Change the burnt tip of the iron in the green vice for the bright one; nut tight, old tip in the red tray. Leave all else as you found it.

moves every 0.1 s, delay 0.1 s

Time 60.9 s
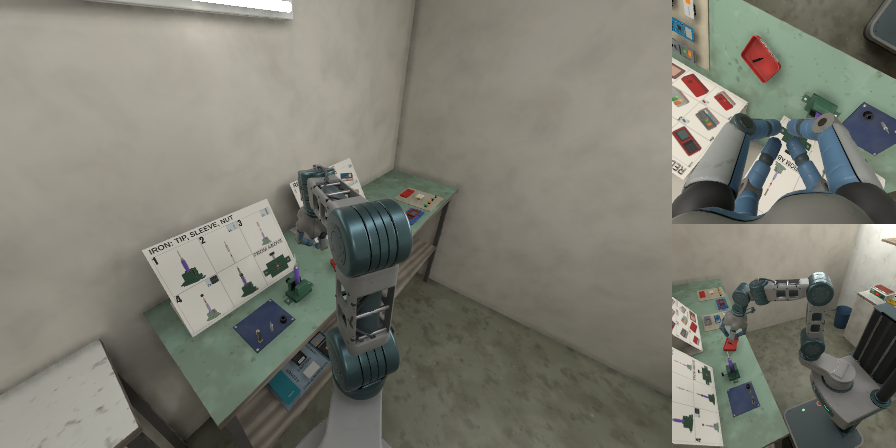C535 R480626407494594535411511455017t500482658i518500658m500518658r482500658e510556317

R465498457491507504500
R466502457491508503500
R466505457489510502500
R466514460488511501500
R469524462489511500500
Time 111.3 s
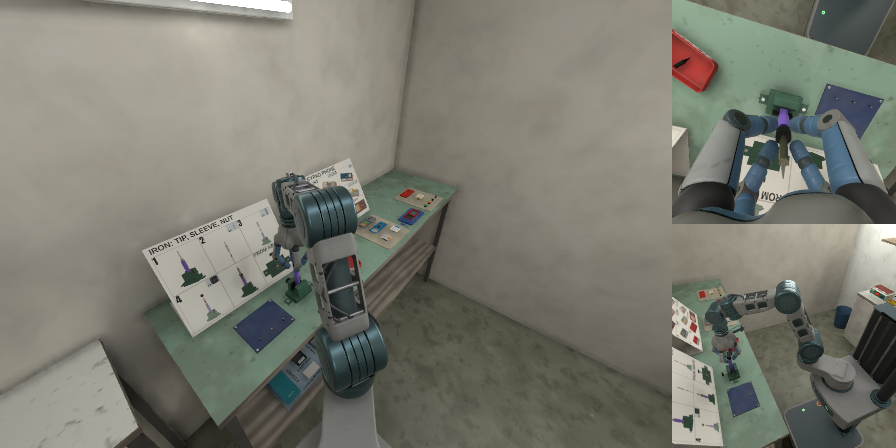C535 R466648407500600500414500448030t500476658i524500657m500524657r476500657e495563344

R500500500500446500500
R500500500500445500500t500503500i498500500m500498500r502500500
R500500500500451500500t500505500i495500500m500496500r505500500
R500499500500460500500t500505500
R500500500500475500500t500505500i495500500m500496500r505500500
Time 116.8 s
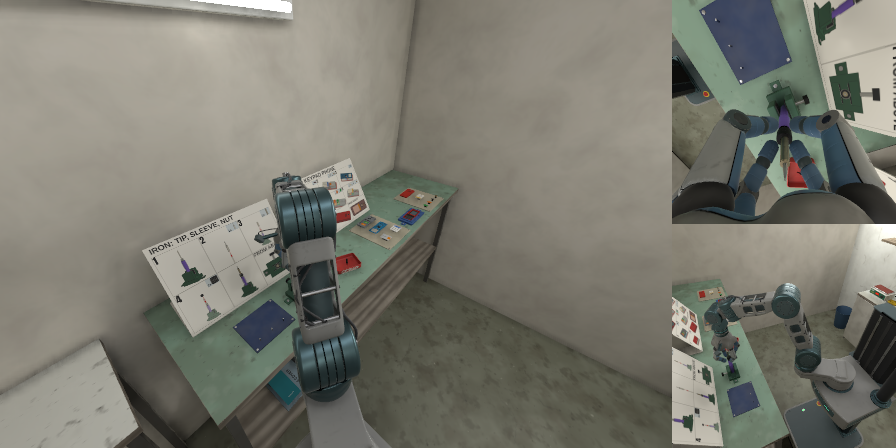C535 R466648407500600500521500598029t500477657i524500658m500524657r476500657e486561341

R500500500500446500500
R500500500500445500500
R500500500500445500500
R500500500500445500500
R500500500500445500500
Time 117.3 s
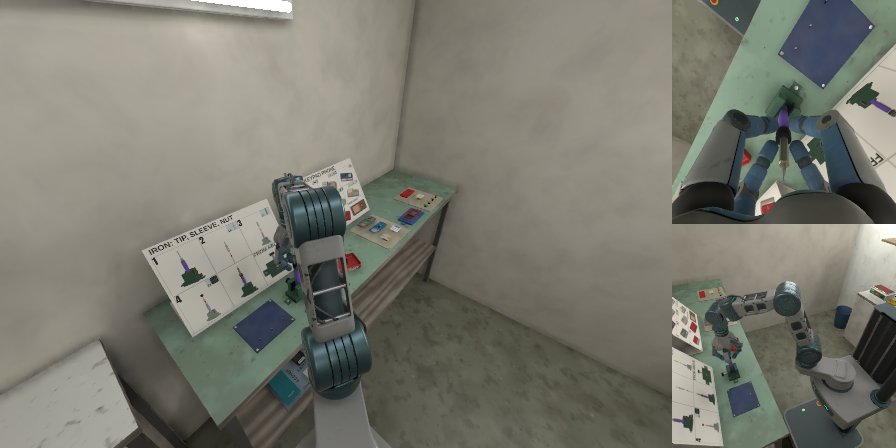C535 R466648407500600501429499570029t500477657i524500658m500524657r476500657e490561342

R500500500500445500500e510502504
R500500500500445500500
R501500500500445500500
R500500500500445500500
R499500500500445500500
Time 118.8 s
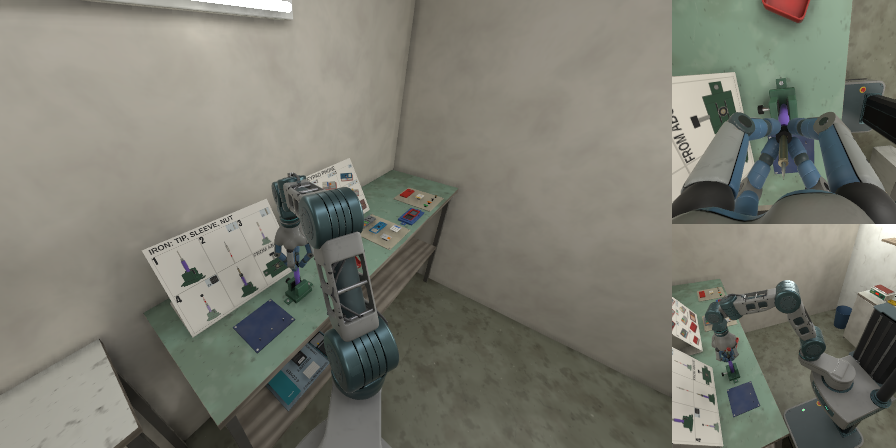C535 R466648407500600499498499400018t500480658i520500658m500517658r482500658e497564345

Rt500510496i484500493m500487492r513500493
R500500500501510500500
R500500500501524500500t500510495i485500492m500485491r515500492
R500500500500538500500t500511495i483500491m500483491r517500491
R500499500500548500500t500513494i481500490m500481490r519500490
R500499500500554500500t500514493i479500488m500479488r521500488
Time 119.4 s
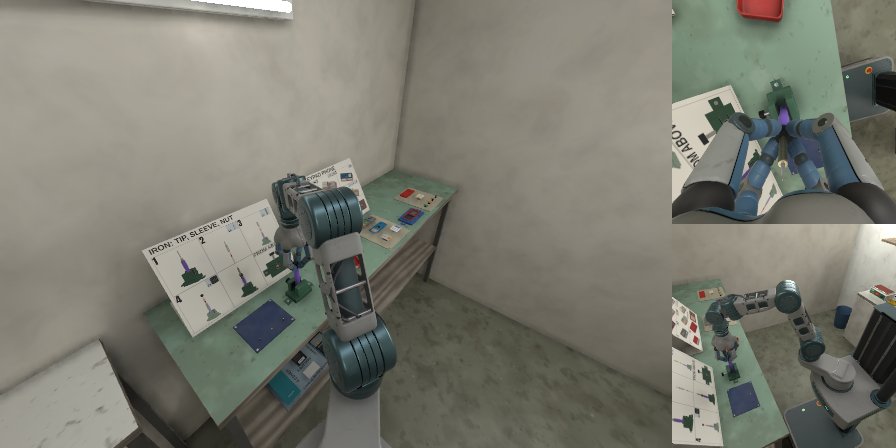C535 R466648407500600500467500406015t500482657i517500657m500516657r483500657e496563345

R500499500500555500500i478500488
R500499500500555500500
R500500500500555500500
R500500500500555500500e497499499
R500499500500555500500
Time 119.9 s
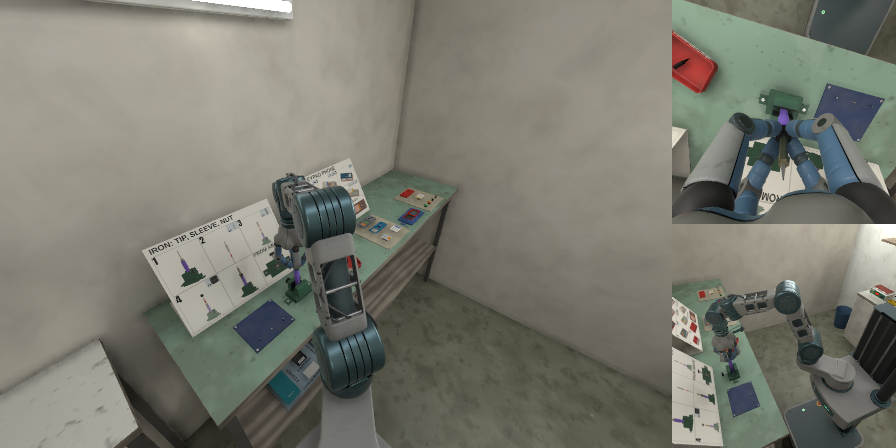C535 R466648407500600500401500487015t500482657i517500657m500516657r483500657e493562343

R500499500500555500500
R500500500500555500500
R500500500500555500500
R500499500500555500500
R500499500500555500500
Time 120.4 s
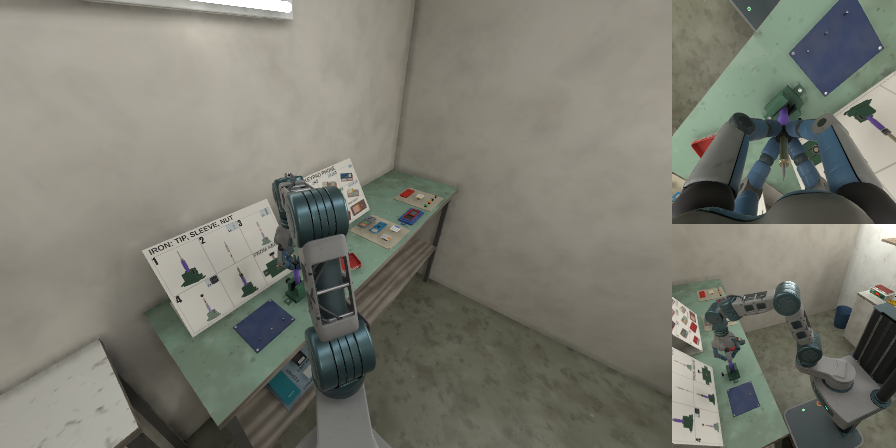C535 R466648408500600501436500577015t500483657i517500657m500516657r483500657e490562342

R500500499500555500500
R500499499500555500500
R500499499500555500500
R500500499500555500500
R500500499500555500500i478501488m499479488r521501488
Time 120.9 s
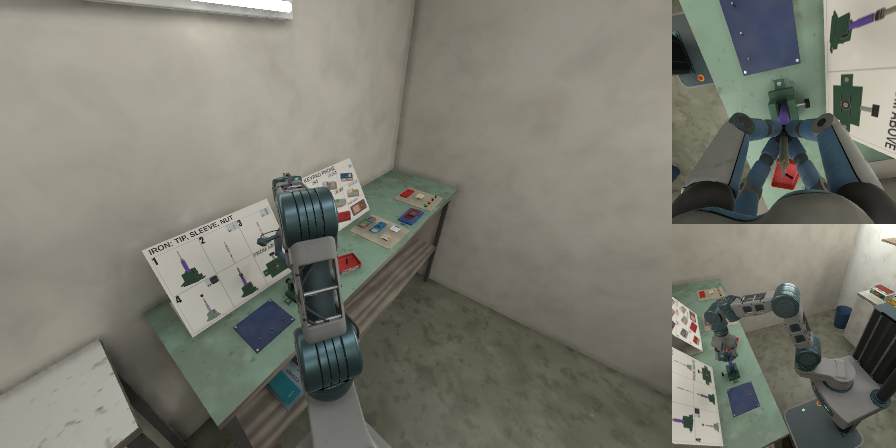C535 R466648407501600500522500598015t500483657i517500657m500516657r483500657e486561341

R500499499500555500500i478501488m499479488r521501488
R500499499500555500500i478502488m499479488r521502488e496500499
R500500499500555500500i478502487m499479488r521502488
R499500499500554500500i478502487m498479488r521502488
R499499499500555500500i478502487m498480488r521502488
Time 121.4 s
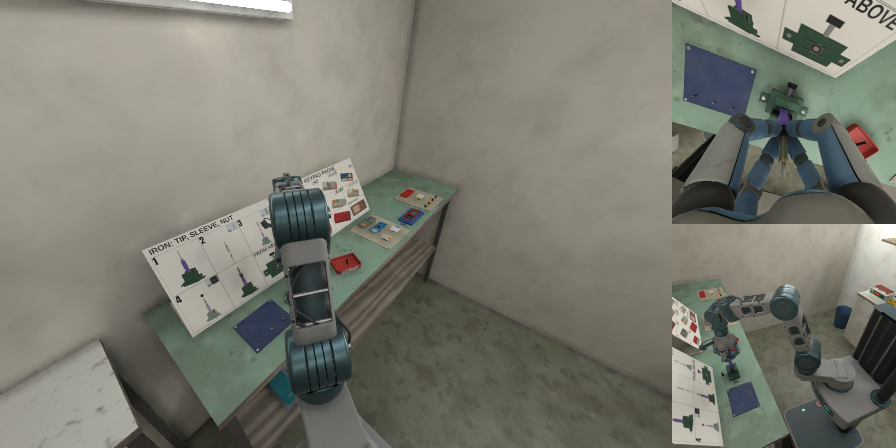C535 R466648407500600500597500523015t500483657i517500657m500516657r483500657e482562341

R499499499500555500500i478502487m498479488r521502488
R499500499500555500500i478502487m498479488r521502488
R499500500500554500500t500512494i480502489m498481490r519502490
R499499500500548500500t500506498i491501496m499491496r509501496
R499499500500540499500t500499500i501500500m500501500r499500500
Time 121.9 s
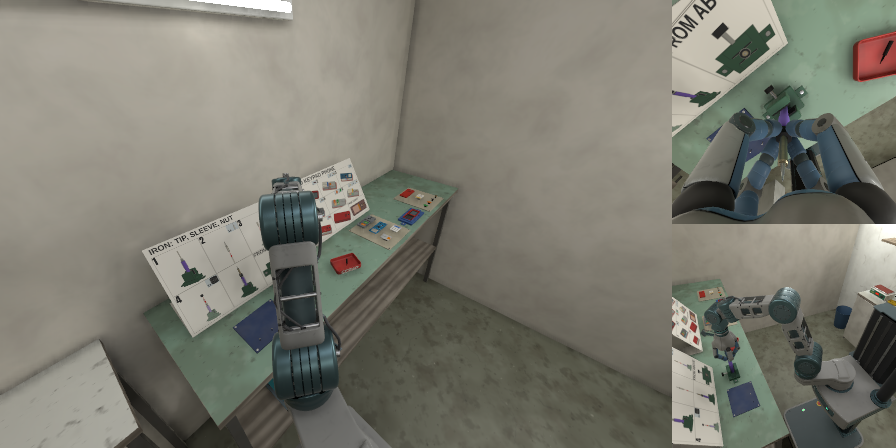C535 R466648407500600500572500431015t500483657i517500657m500516657r483500657e479562340

R499500500500516499500t500497500i503500500m500502500r497500500
R499500500500487500500t500496500i504500500m500504500r496500500
R500500500500464500500m500503499
R500500500500451500500t500498500r497500500
R500500500500446500500i502500500m500503500r498500500
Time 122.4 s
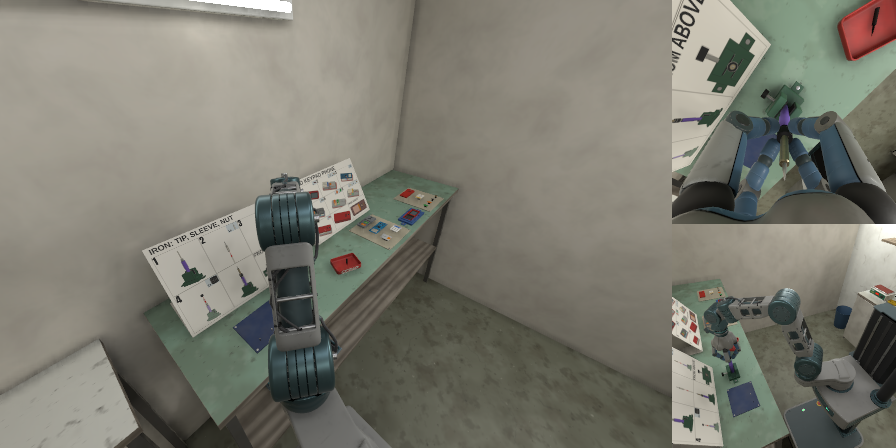C535 R466648407500600500573500431023t500478657i521500657m500520657r479500657e479562340

R501500500500445500500t500499500i502500500r498500500
R501500500500445500500t500499500r498500500e511499503
R500500500500445500500t500499500m500502500
R501500500500445500500i501500500m500501500
R499499500499445500500
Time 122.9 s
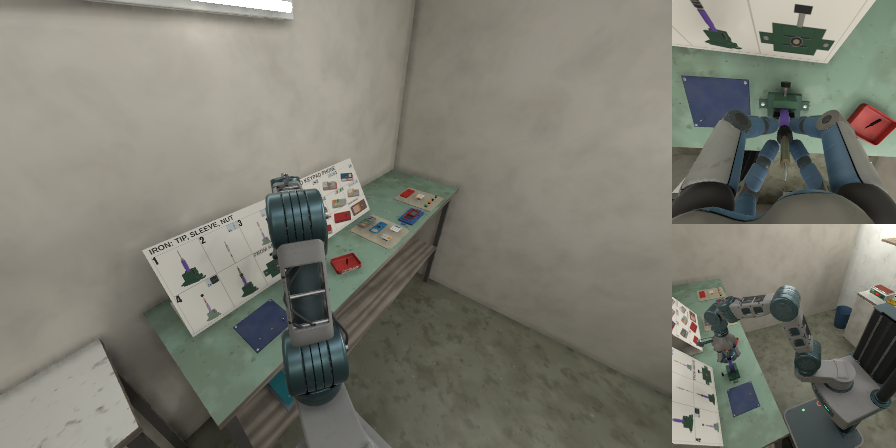C535 R466648407501600500597499524027t500477657i523500657m500523657r477500657e483561340

R499499500499445500500
R500500500500446501500
R501500500500446501500
R500500500500445500500
R500500500500445500500
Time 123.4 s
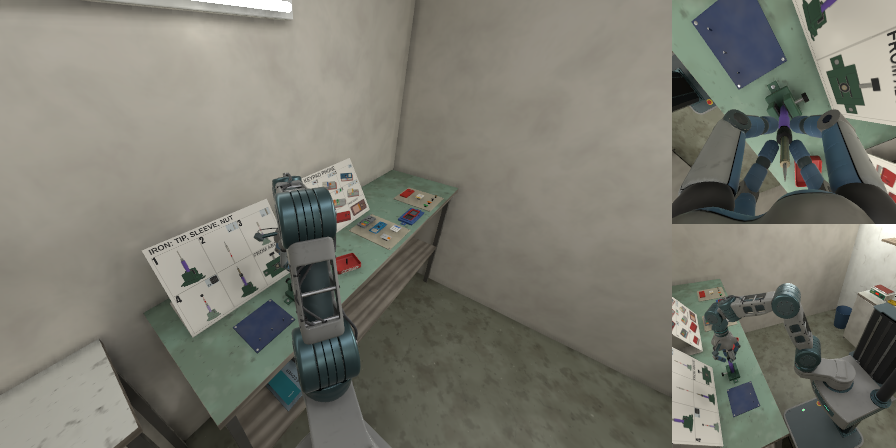C535 R466648407500600500522500598028t500477657i524500657m500524657r476500657e487561342

R500500500500445500500
R501500500500445500500
R500500500500445500500
R500500500500445500500
R500500500500445500500
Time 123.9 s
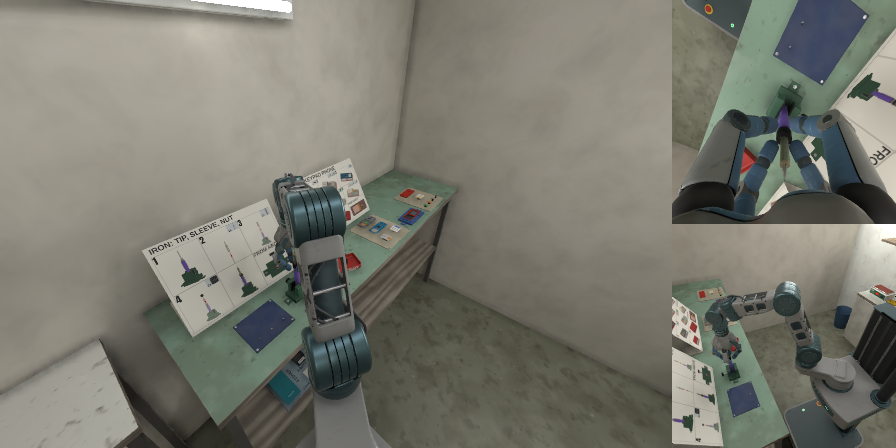C535 R466648407500600501436499577028t500477657i524500657m500524657r476500657e490561342

R500500500500445500500
R500500500500445500500
R500500500500446500500
R500500500500446500500
R500500500500445500500
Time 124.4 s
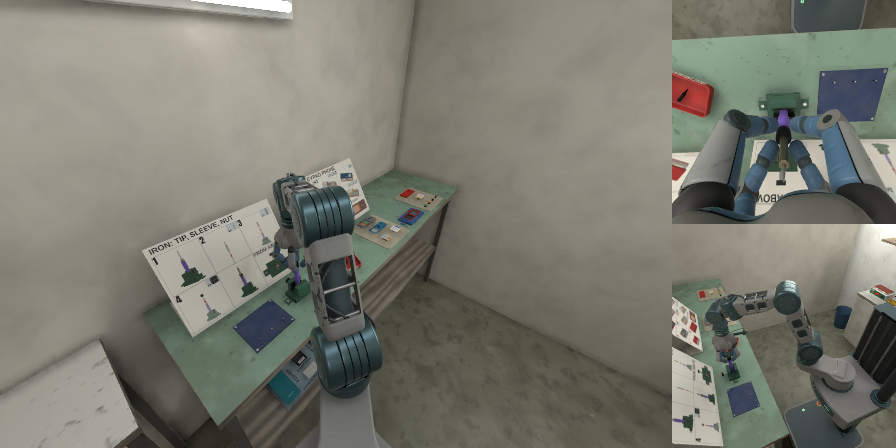C535 R466648407499600500401499487028t500477657i524500657m500524657r476500657e493562344

R500500500500445500500
R500500500500445500500
R500499500500445500500t500501500i498500500m500498500r502500500
R500499500501451500500t500504500i495500500m500496500r504500500
R500500500501460500500m500496500
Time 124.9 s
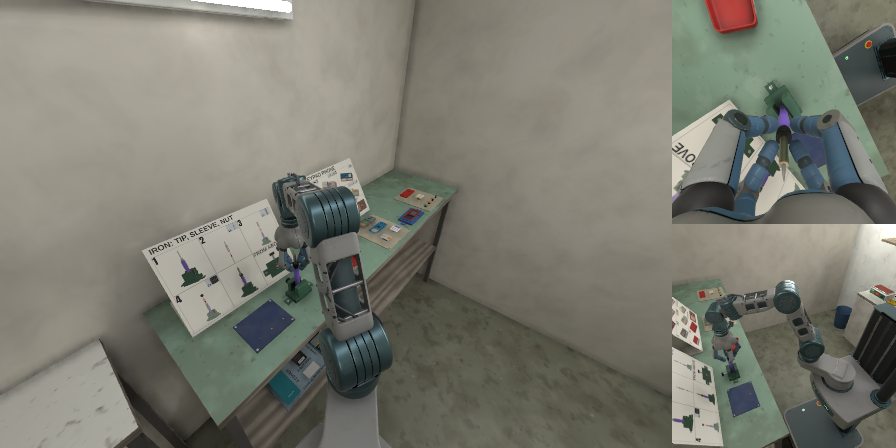C535 R466648407500600499467499405027t500477657i523500657m500523657r477500657e496563345

R500500500500475500500t500504500i495500500m500495500r504500500
R499500500500489500500t500504500i495500500m500495500r504500500
Rt500504500i495500500m500495500r504500500
Rt500499500i500500499m500501500r504500500
R500500500500501500500t500504498i493500496m500494497r505500497
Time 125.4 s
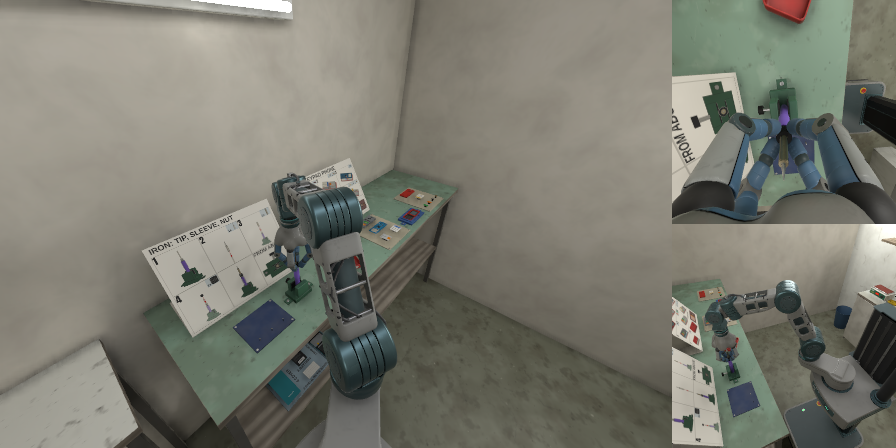C535 R466648407500600500498500400018t500482658i518500659m500518658r482500658e497563345

R500500500500510500500t500510495i484500492m500485492r513500493e503501501
R500500500500523500500t500511494i482500491m500483491r515500491
R500500500500536501500i482500491r515500492
R500500499500546500500t500511494i481500490m500482490r517500490
R500500499500551500500t500513494i479500488m500480489r519500489
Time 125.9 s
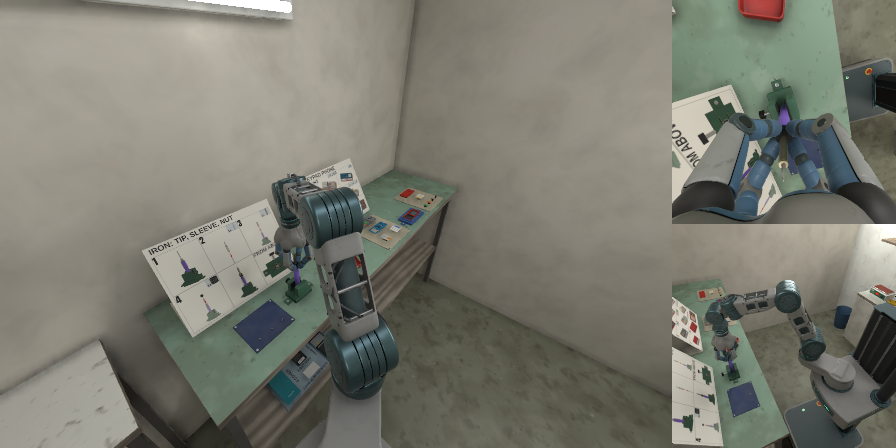C535 R466648407499600500460500408015t500483656i517500657m500517657r483500657e497563345

R500500499500552500500t500514493i478500487m500478488r521500488
R500499499500552500500m500479488
R500500499499553500500
R500500499499553500500i478500488
R500499499500552500500
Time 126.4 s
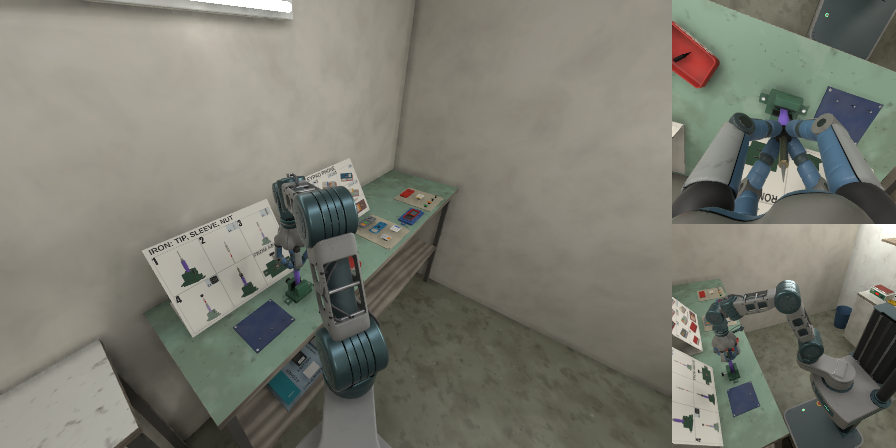C535 R466648407499600500402500481015t500483656i517500657m500516657r483500657e494562344

R500499499500552500500
R500500499500552500500
R500500499500552500500
R499499499500553500500
R499499499500553500500
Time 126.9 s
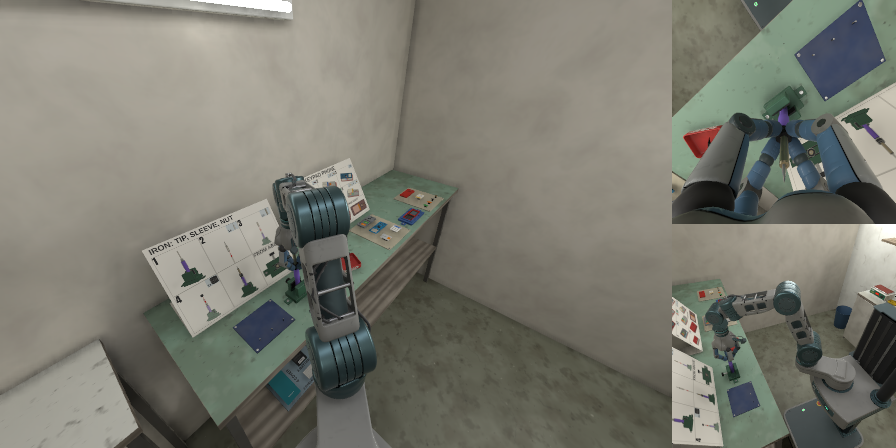C535 R466648407500600501421499562014t500483656i517500657m500517657r483500657e491562342

R499500499499552500500
R499500499499552500500
R499500499500552500500e496500499
R499499499500552500500
R499499499500552500500
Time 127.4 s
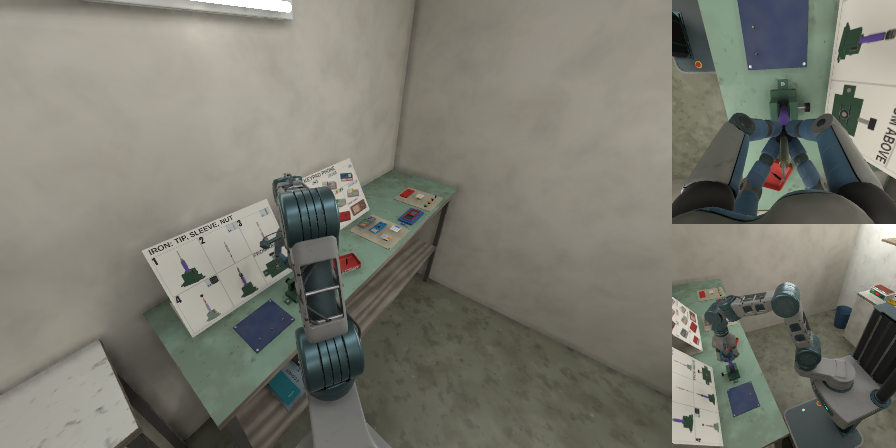C535 R466648407500600500516500599015t500483656i517500657m500517657r483500657e487561342

R499500499500552500500
R499500499500552500500
R499500499500553500500
R499500499500553500500
R499500499500553500500
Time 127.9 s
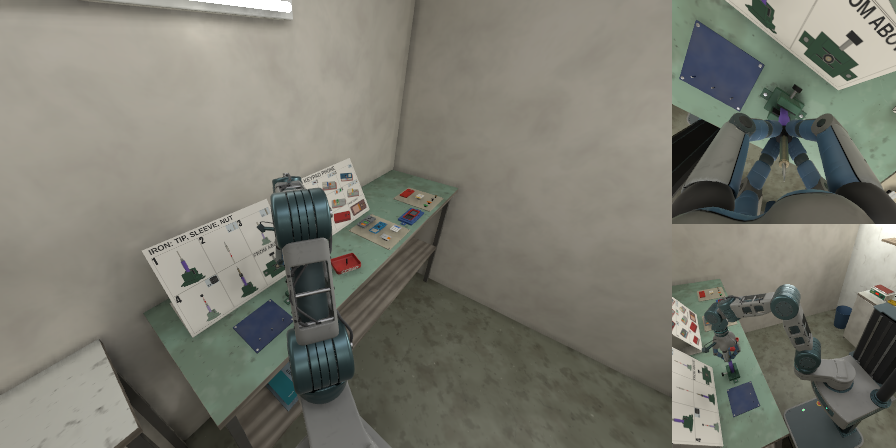C535 R466649407500600500585500553015t500483656i517500657m500517657r483500657e484561341

R500500500500553500500
R500500500500547500500t500512494i477500487m500477487
R500500500500539500500
R500500500499525500500
R501500499499511500500
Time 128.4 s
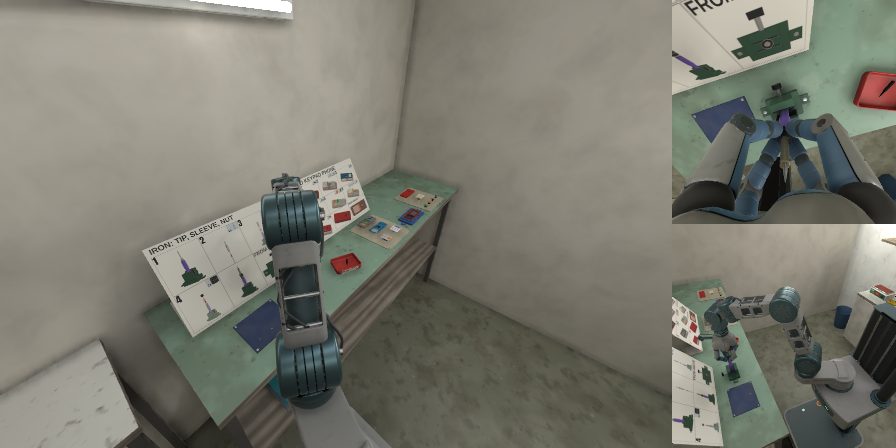C535 R466648407500600500594500465015t500484656i517500657m500518658r483500657e480562340

R500500499t500511495m500475486
hold
Rt500510495i479501488m500478487r519501489
Rt500505497i490500495m500490495r509500495
Rt500500499i501500500m500501500r499500500
Rt500498500i503500500m500503500r497500500
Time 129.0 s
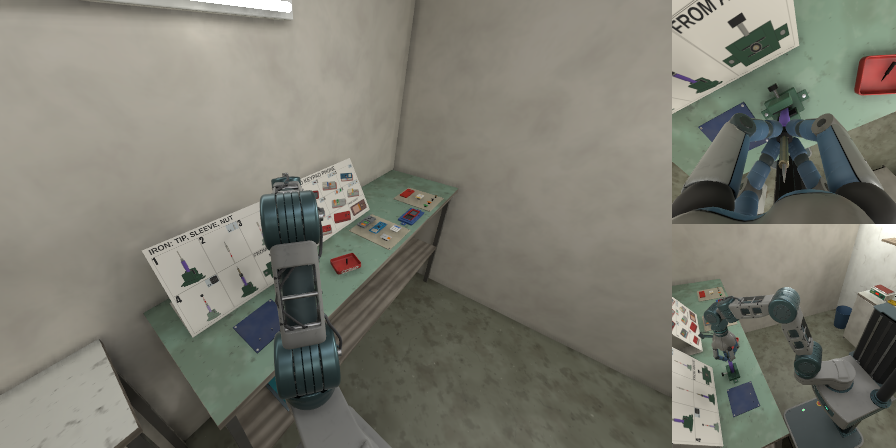C535 R466648407500600499592500461017t500483656i518500658m500519658r483500657e480562340

Rt500496500i504500500m500504500r496500500
Rt500491500i509500499m500509499r491500500
Rt500491501m500507500
Rt500494501
Ri502500500r498500501
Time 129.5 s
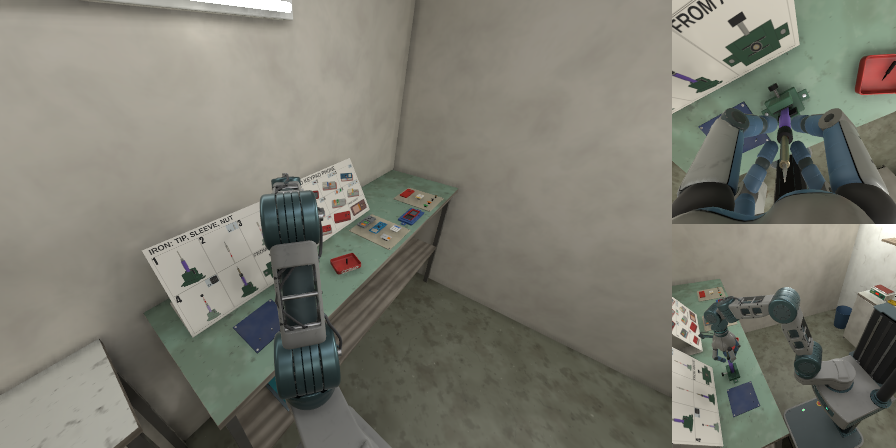C535 R466649407500600499592500460034t500474657i527500657m500527657r474500657e480562340

R500495500
R500488500
R500477500
R500467500
R500460500
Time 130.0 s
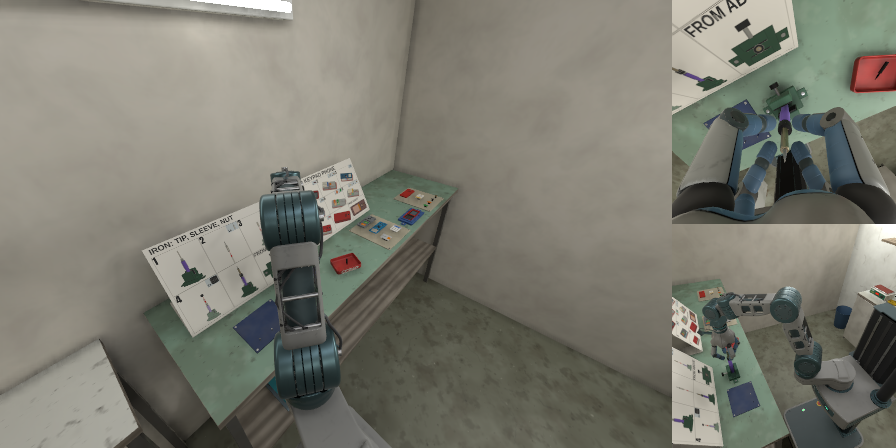C535 R466642407500600499592500460036t500473657i528500657m500527658r473500658e480561339

R500458500t500497500i502500500m500503500r497500500
R501460498502500500500t500485500i514500500m500515500r485500500
R503464494505500501500t500478500i521500500m500522500r478500500
R504469488509500503500t500483500m500518500
R505474483513500504500e513489456
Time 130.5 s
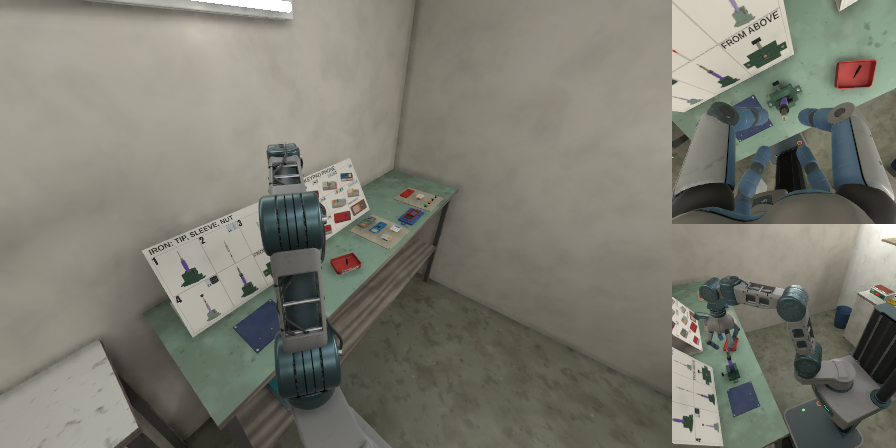C535 R466621406498600505592503461069t500455657i543500658m500543658r457500658e482559333

R505478480516500505500
R506480479517500505500
R506482480516500505500
R505484482515500505500
R505488486511501504500
